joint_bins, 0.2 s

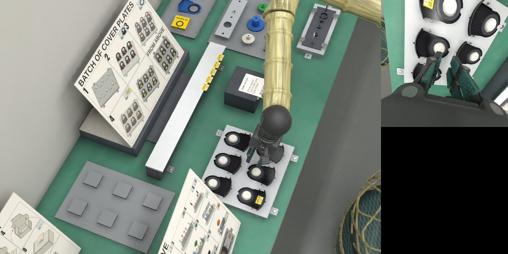R joints 100 32 75 116 83 82 21, 658 -25 76, 17 -9 -98, 88 -43 19, 22. Torso joints 584. Base. Camera 828 912 1716, 2 -54 -84, -100 3 -4

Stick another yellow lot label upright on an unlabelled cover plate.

137 144 119 140 112 132 127 51 127 128 128 128
